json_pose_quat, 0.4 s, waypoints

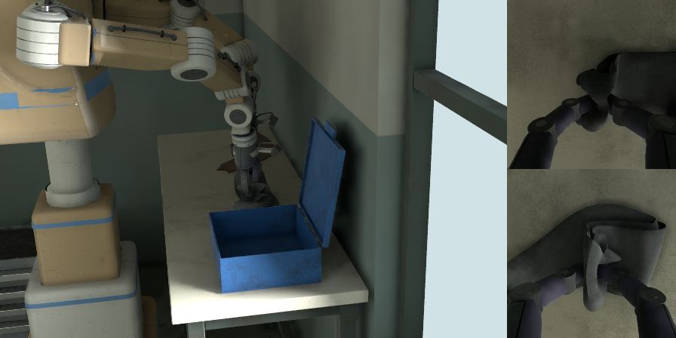R 441 24 44, 14 24 -96, -47 -84 -27, 4, tips 0 -12 145, 0 9 145. L 445 155 57, 0 0 -100, 17 -99 0, 1, tips 0 17 145, 0 -1 145. Base. Camera 223 -1614 700, 13 93 -34, 99 -15 -4
{"right": {"position": [0.441, 0.024, 0.044], "rotation": [0.133, -0.958, 0.253, -0.037], "gripper": 0.004, "thumb": [0.000, -0.012, 0.145], "index": [0.000, 0.009, 0.145]}, "left": {"position": [0.445, 0.155, 0.057], "rotation": [0.000, -0.996, -0.084, 0.001], "gripper": 0.001, "thumb": [0.000, 0.017, 0.145], "index": [0.000, -0.001, 0.145]}, "base": [0.000, 0.000, 0.000]}

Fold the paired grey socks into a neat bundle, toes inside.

{"right": {"rotation": [0.134, -0.957, 0.253, -0.037], "gripper": 0.022, "thumb": [0.000, -0.019, 0.146], "index": [0.000, 0.020, 0.147]}, "left": {"position": [0.445, 0.155, 0.056], "gripper": 0.000, "thumb": [0.000, -0.014, 0.127], "index": [0.000, 0.041, 0.107]}}
